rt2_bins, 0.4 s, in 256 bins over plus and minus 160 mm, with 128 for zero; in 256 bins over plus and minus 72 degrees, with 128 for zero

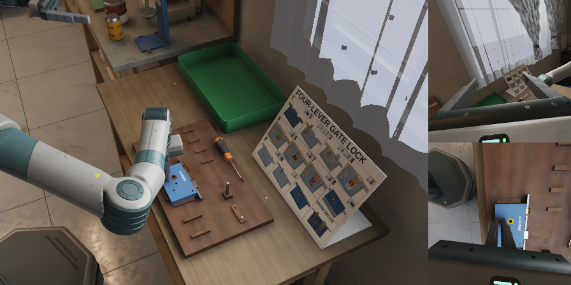R 476 -433 56, 0 1 -100, 85 -53 0, 8. L 557 -101 512, 56 -83 -7, -83 -55 -12, 128. Base. Camera -52 -1135 1125, 51 47 -72, 67 -74 0

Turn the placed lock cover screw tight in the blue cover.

0 128 128 128 128 128 128 255 128 128 128 128 128 128 0 128 128 128
